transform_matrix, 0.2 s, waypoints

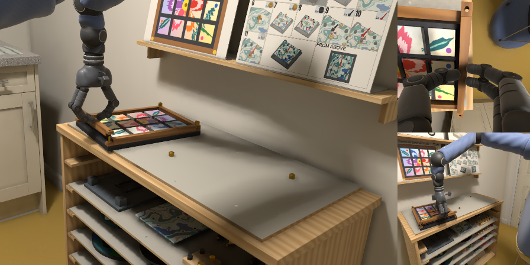R 650 45 71, -1 0 -100, -93 36 1, 10, tips 0 -19 160, 15 14 160, -15 14 161. Base. Camera -245 -902 493, 80 50 -33, 55 -83 7
matrix: -0.362 -0.932 -0.006 0.650 -0.932 0.362 0.002 0.045 0.000 0.006 -1.000 0.071; gripper: 0.010; thumb: 0.000 -0.019 0.160; index: 0.015 0.014 0.160; middle: -0.015 0.014 0.161
base: 0.000 0.000 0.000

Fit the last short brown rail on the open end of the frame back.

matrix: -0.363 -0.932 -0.006 0.651 -0.932 0.363 0.003 0.048 0.000 0.006 -1.000 0.065; gripper: 0.000; thumb: 0.000 -0.008 0.154; index: 0.015 0.006 0.156; middle: -0.015 0.006 0.157
